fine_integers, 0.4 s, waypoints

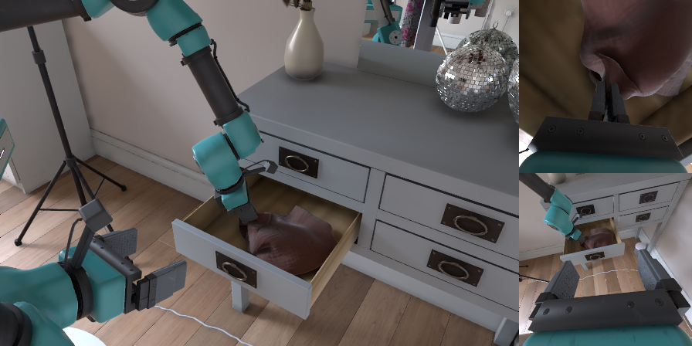R 464 -305 860, 77 55 -30, 60 -80 7, 94. L 667 51 595, 38 -4 -92, -12 -99 -1, 7. Camera 515 -730 1290, 18 79 -58, 97 -22 0
46429,-30518,85982,-21702,-7815,-16200,9400,66654,5138,59525,30605,-1787,6047,663

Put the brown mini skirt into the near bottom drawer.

46432,-30517,85980,-21701,-7815,-16199,9400,66670,5160,59533,30600,-1790,6041,3463
